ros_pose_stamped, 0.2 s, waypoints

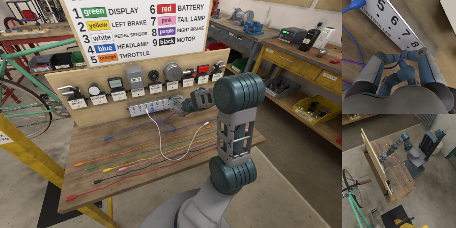R 603 -223 75, 73 -9 -68, -12 -99 0, 3, tips 0 -10 157, 22 0 157, 0 12 157, 23 0 98. Base. Head -27 43. Camera 13 125 671, 64 -33 -69, -46 -89 0
pose: {position: {x: 0.6033, y: -0.2234, z: 0.0752}, orientation: {x: 0.915, y: -0.056, z: 0.399, w: 0.023}}
gripper: {position: 0.0031}
thumb: {thumb_x: 0.0000, thumb_y: -0.0103, thumb_z: 0.1570}
index: {index_x: 0.0222, index_y: 0.0000, index_z: 0.1572}
middle: {middle_x: 0.0000, middle_y: 0.0118, middle_z: 0.1566}
ring: {ring_x: 0.0235, ring_y: 0.0000, ring_z: 0.0982}
base: {forward: 0.0000, left: 0.0000, turn_left: 0.000}
head: {pan: -0.479, tilt: 0.758}

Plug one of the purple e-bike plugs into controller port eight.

pose: {position: {x: 0.6071, y: -0.2242, z: 0.0754}, orientation: {x: 0.910, y: -0.055, z: 0.411, w: 0.025}}
gripper: {position: 0.0000}
thumb: {thumb_x: 0.0000, thumb_y: -0.0086, thumb_z: 0.1562}
index: {index_x: 0.0230, index_y: 0.0000, index_z: 0.1577}
middle: {middle_x: 0.0000, middle_y: 0.0090, middle_z: 0.1553}
ring: {ring_x: 0.0234, ring_y: 0.0000, ring_z: 0.0981}
head: {pan: -0.476, tilt: 0.757}
